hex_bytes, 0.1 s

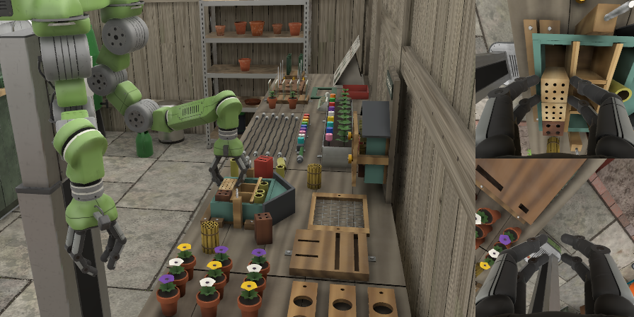R -295 563 929, 1 100 0, -83 1 -56, 20, tips 19 -18 147, 18 18 147, -18 18 146, -18 -18 147. L -46 679 1605, 0 100 0, 98 0 -18, 47, tips 18 31 146, 18 -32 146, -18 -32 146, -18 30 146. Base. Camera 771, -1 35 94, 100 3 0

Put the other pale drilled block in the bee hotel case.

800800800800800800D738008008008008008008008008008008008008008007F48008008009AA800800800800800800800800800800800800800800800
